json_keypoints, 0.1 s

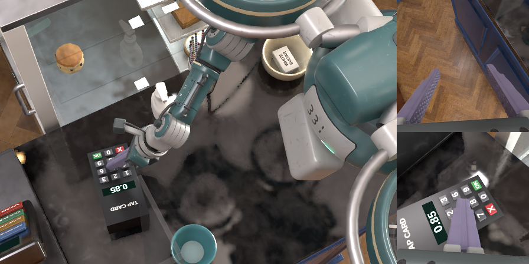R 419 -256 62, 52 -25 -82, -68 -70 -22, 0. L 338 317 182, 48 -19 -85, -42 -91 -4, 80. Camera 560 231 1482, -23 -30 -93, -87 49 6
{"right": {"points": [357.1, -226.3, 159.8, 426.2, -249.1, 63.9, 412.6, -263.1, 59.5]}, "left": {"points": [279.4, 339.5, 284.1, 316.6, 271.9, 179.5, 358.6, 362.6, 183.6]}}

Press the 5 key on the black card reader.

{"right": {"points": [364.1, -251.0, 162.9, 433.3, -273.7, 67.0, 419.5, -287.8, 62.5]}, "left": {"points": [279.5, 339.6, 284.4, 316.8, 272.1, 179.8, 358.8, 362.7, 184.0]}}
